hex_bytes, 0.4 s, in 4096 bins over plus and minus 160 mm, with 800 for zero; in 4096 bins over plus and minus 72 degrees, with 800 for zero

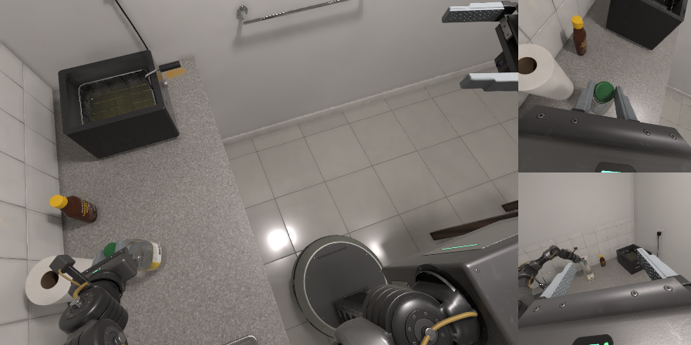R 293 269 301, -100 8 3, 3 -4 100, 110. L -331 630 52, -37 73 57, 84 0 54, 35. Camera 915, 2 93 37, 100 -2 0

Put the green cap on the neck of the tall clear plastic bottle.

8008008008008008000007BB7FA82E800800800FF3
